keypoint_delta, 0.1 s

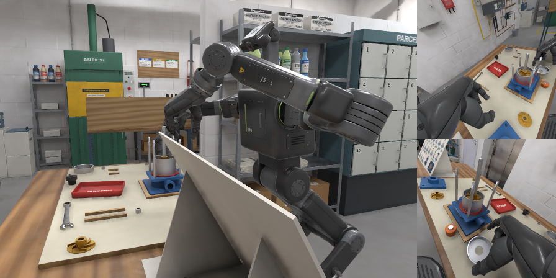R -151 266 1135, 24 94 -23, -61 -3 -79, 61, tips 15 -5 125, 15 98 125, 6 43 74, -10 40 66, -22 39 59. L -61 109 748, 6 94 34, 99 0 -16, 15, tips 15 -26 124, 15 -68 125, 7 -44 74, -10 -40 66, -21 -39 59. Base. Camera 343, 0 16 99, 100 -1 0

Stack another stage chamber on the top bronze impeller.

R499502501498501495503501503t500500500m500500500l500499499 L500500500495500500504500499t500500500i500500500m500500500r500500500l500500500 B500500500
